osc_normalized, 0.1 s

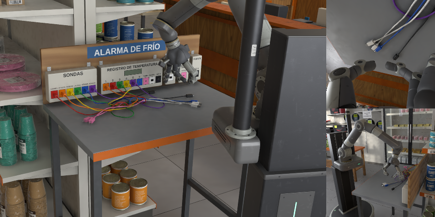R 611 140 97, -1 -41 -91, 91 38 -17, 22, tips 0 -24 157, 30 125 157, 0 22 160, -30 122 159. Camera -1175 636 687, 91 -20 -36, -20 -98 4

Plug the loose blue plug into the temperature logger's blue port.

[0.047, 0.134, -0.026, 0.000, 0.000, 0.000, 0.71, 0.000, 0.000, 0.000, 0.000, 0.000, 0.000, 0.000, 0.000, 0.000, 0.000, 0.000, 0.000]
